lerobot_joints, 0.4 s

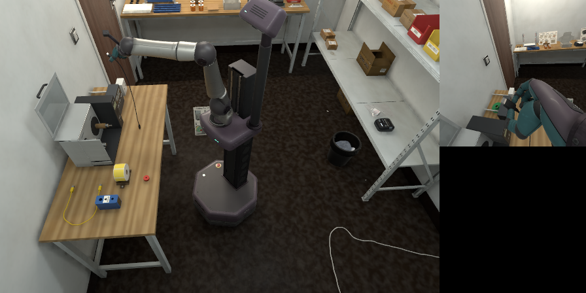R joints -3 15 -56 83 -29 48 112, 403 -460 1338, 52 -46 -72, -67 -74 0, 6, tips 19 30 106, 19 59 108, 7 44 68, -10 41 61, -21 40 55. Torso joints 734. Base. Camera 745 831 2115, -40 -49 -77, -77 63 0
{"j1.pos": -2.7, "j2.pos": 14.8, "j3.pos": -55.7, "j4.pos": 83.3, "j5.pos": -28.9, "j6.pos": 47.9, "j7.pos": 111.9, "grip.pos": 6, "thumb_x.pos": 18.7, "thumb_y.pos": 30.5, "thumb_z.pos": 106.4, "index_x.pos": 18.7, "index_y.pos": 58.6, "index_z.pos": 107.8, "middle_x.pos": 6.5, "middle_y.pos": 44.4, "middle_z.pos": 67.7, "ring_x.pos": -9.5, "ring_y.pos": 41.1, "ring_z.pos": 60.5, "little_x.pos": -21.2, "little_y.pos": 40.5, "little_z.pos": 54.6, "t1.pos": 734.3, "forward.pos": 0.0, "left.pos": 0.0, "turn_left.pos": 0.0}

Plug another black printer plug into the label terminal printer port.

{"j1.pos": -11.7, "j2.pos": 26.7, "j3.pos": -61.2, "j4.pos": 73.8, "j5.pos": -29.3, "j6.pos": 73.8, "j7.pos": 133.2, "grip.pos": 0, "thumb_x.pos": 18.2, "thumb_y.pos": 33.0, "thumb_z.pos": 105.4, "index_x.pos": 18.7, "index_y.pos": 53.6, "index_z.pos": 105.8, "middle_x.pos": 6.5, "middle_y.pos": 44.4, "middle_z.pos": 64.8, "ring_x.pos": -10.5, "ring_y.pos": 41.6, "ring_z.pos": 59.1, "little_x.pos": -21.2, "little_y.pos": 40.5, "little_z.pos": 53.1, "t1.pos": 734.4, "forward.pos": 0.0, "left.pos": 0.0, "turn_left.pos": 0.0}
